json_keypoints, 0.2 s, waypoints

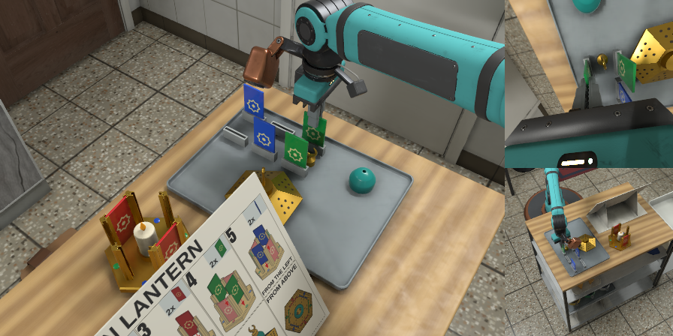R 776 3 894, 0 0 -100, -36 93 0, 3. Base. Camera 259 492 1581, 54 -35 -77, -56 -83 -2
{"arm": {"points": [775.1, 2.9, 1014.5, 779.7, -7.7, 894.5, 771.4, 14.0, 894.5]}, "base": [0.0, 0.0, 0.000]}

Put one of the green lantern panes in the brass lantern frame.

{"arm": {"points": [775.1, 3.4, 1014.1, 779.2, -5.8, 894.1, 772.1, 12.9, 894.1]}, "base": [0.0, 0.1, 0.000]}
